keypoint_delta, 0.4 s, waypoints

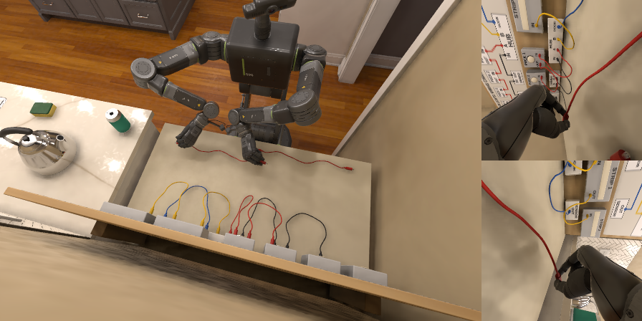R -321 949 522, -77 63 6, -16 -10 -98, 1, tips 14 34 124, 16 58 126, 6 43 70, -10 40 62, -21 39 56. L 49 948 418, 69 64 -34, 32 15 94, 2, tips 14 -32 125, 16 -56 127, 6 -43 70, -10 -40 62, -22 -39 56. Base. Camera 1013, -4 91 41, 100 4 0

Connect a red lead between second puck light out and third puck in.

R532432491500504463507504472t501507498i500494498m500500499r500501499l500500499 L505433474462504440458500453t501493499i501504498m500500499r500499498l500499498 B500500500
